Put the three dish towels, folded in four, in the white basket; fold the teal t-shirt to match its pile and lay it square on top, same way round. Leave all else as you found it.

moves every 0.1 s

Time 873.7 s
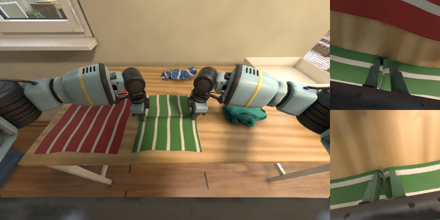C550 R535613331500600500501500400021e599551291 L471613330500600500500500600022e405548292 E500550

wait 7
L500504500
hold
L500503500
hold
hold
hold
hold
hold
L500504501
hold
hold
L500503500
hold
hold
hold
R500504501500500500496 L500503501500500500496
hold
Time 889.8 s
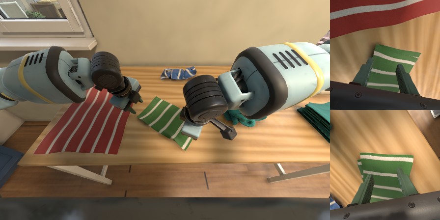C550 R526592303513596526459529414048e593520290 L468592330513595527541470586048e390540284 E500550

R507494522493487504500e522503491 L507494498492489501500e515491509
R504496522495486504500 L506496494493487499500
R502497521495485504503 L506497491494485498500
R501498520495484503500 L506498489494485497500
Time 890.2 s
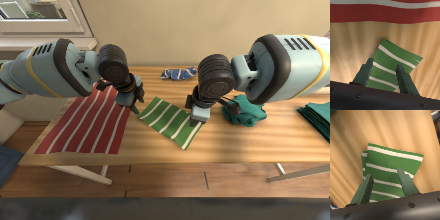C550 R528590313501599517479517404051e601523287 L471590327510598518520481596048e395538287 E500550

R500498520495484503500 L506499489494485497500
R500498520495484503500 L506499489494485497500
R500498520495484504500 L506498488494486498500
R500498520495484504500 L506498488494486498500
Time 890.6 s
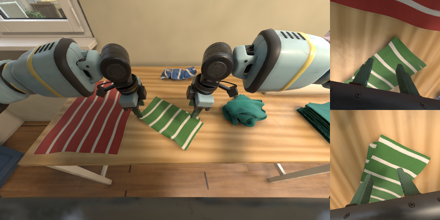C550 R528589322492599508502508400051e602526288 L474589322511599511497489599048e396538287 E500550

R501499520495485503500 L506498489494485497500
R500499519495485503500e494505504 L506499489493485497500
R498498517495484503500e491504505 L507499490494486497500e502497501
R496499515497484503500e489505507 L509499491496485498500
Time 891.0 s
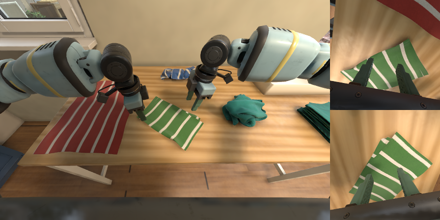C550 R527588330487599497525501403051e600529290 L477588317513599505474498597048e397538288 E500550

R494499514498483502500 L511499492498484498500
R491499513499483501500 L512499493500484498500
R490500511499483501500 L512500494501483498500
R489501510500483502500 L512500495501483498500
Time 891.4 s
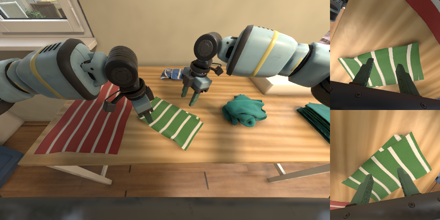C550 R524588335486599492546499411051e593532293 L482588315514599508454499589048e400537289 E500550

R489500510500484502500 L513500495501483498500
R489500510499484501500 L514500494501484499500
R489500510499483501500 L513500494501484499500
R490500510500483501500e481501505 L512500495501483498500
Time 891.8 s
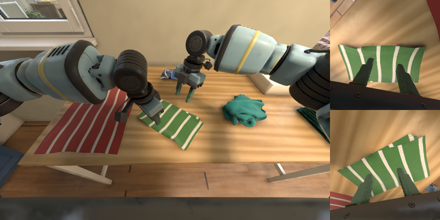C550 R518588340486598486570500428051e585534296 L488588312513598514431499572048e405537291 E500550

R491500509500484501500e482500504 L511500496501483498500
R492500507500487501500e482501505 L510500495500487499500
R493500506500491501500 L508500496500491499500
R496499504500495501500 L505499498501495499500
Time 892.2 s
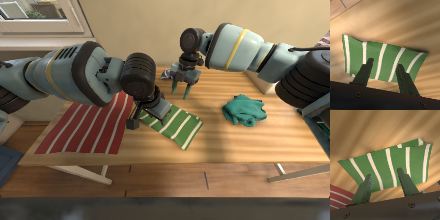C550 R515588343487598483581501441051e577534298 L492588311512598517419500558048e409536293 E500550

hold
L500500500500500500500
hold
R500502500 L500501501499500500503
R500507501501500499500 L500506502499500501500
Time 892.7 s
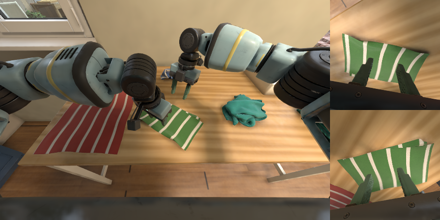C550 R515588343487598483581501442051e577535298 L492588311512598517418500558051e409537293 E500550

R500512501502500498500 L501512503498500502500
R499517501503500497500 L502517504497500502500
R499519501504500497503 L502519504496500502503e508508503
R499521501504500497500 L502521504496500503500e509507503
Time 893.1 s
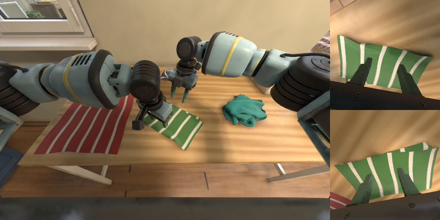C550 R515595343491599487582500442054e576537298 L493595312509599512418500558054e412539294 E500550

R500521501504500497500 L502520504496500503500e510508503
R500518501503500497500 L502519504
R500518500 L501517503499500501500
R499514500 L500514501
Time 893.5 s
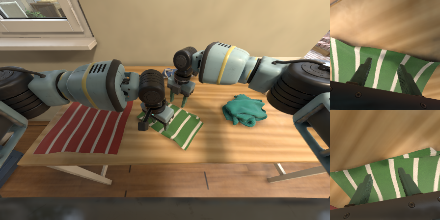C550 R515603343495599491581499442054e576540298 L493603314506599508418500558054e415543295 E500550

R500512500e499503500 L500512500
R500510500 L500510500
R500507500 L500508500
R500505500
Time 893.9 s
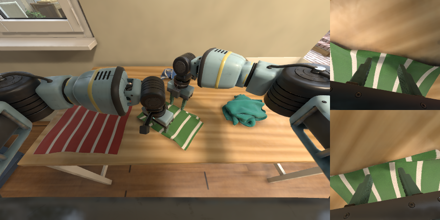C550 R515608343494599491581499442054e575542298 L493608314506599508418500558054e415546295 E500550

hold
L500500500
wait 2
R500501500 L500501500
R500502500 L501502500
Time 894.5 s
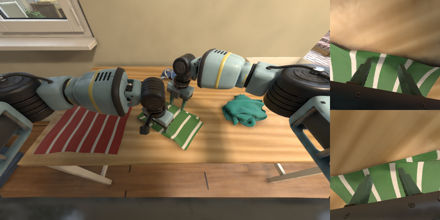C550 R515608343494599491581500442054e575542298 L493608314506599509418500558054e415546295 E500550

R500503500 L501503500
R500504500 L500504500
R500504500 L500504500
R500504500 L500504500
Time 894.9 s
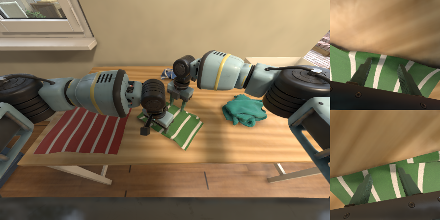C550 R515610343494599491581500442054e575543298 L494610314506599509418500558054e415547295 E500550

R500505500 L500504500
R500505500 L500505500
R500504500 L500505500
R500504500 L500504500
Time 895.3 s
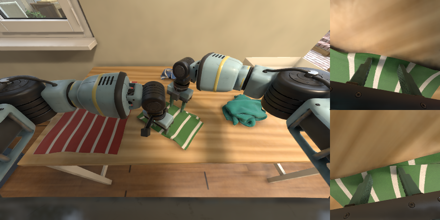C550 R515612343494599491581499442054e575544298 L494612314506599509418500558054e415548295 E500550

R500504500 L500504500
R500504500 L500504500
R500500500 L500500500
hold
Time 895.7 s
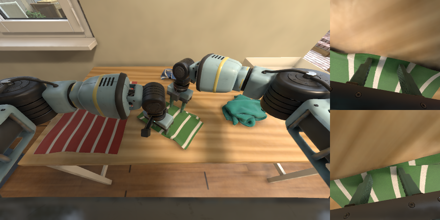C550 R515612344495599491581499442054e575545299 L493612314506599509418500558054e415549295 E500550

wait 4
R500501500
R500502500 L500502500
R500503500
R500504499 L500503500
hold
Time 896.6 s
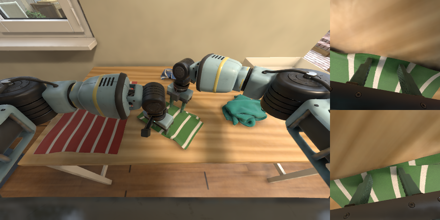C550 R515612343495600492581500442054e575545299 L494612314506599509418500558054e415549295 E500550

hold
R500504500500500500490 L500504501499501500490
hold
hold
hold
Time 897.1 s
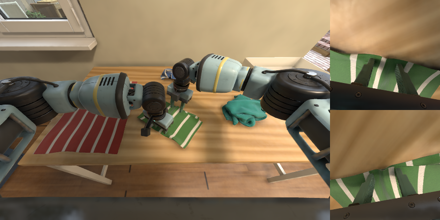C550 R515612344495600492581499442044e575545299 L493612315506599508419500558045e415549295 E500550

R500504500500500500490 L501503499500500500490
hold
R500504500500500501497 L500504500500500500497
hold
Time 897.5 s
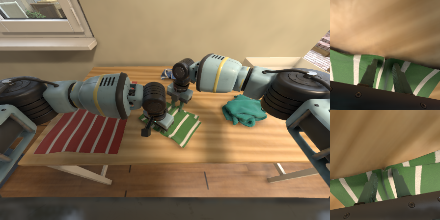C550 R515612343495600492581500442032e575545299 L494612314506599509419500558032e416549295 E500550

hold
hold
R500504500500500500491 L500504500499500500490
L500503500499500500490
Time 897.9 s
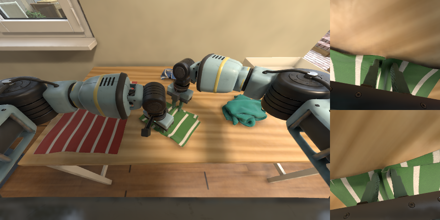C550 R515612343494600492581500442023e575545299 L494612314506599508419500558022e416549295 E500550

hold
L500504500
R500504500499500500490 L500504500500500500490
hold
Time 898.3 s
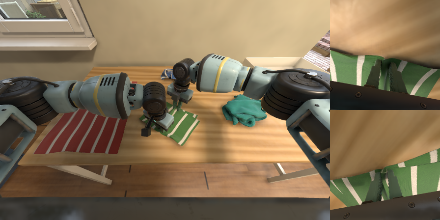C550 R515612343495599491581499442014e575545299 L494612314506599508419500558013e416549295 E500550

hold
L499504500
R500505501500500500493 L499504500500500500494
R500505501500500500493 L499504500500500500494
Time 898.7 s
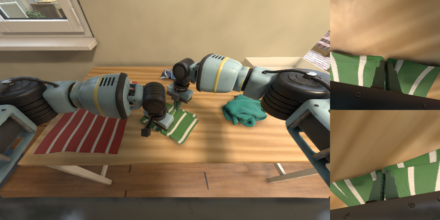C550 R515612343495599491581499442005e575545299 L494612314506599509419500558005e416549295 E500550

R500504501
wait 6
L500505500
R500505501
L499504500
hold
R500504500
hold
hold
L500504500499500500495
hold
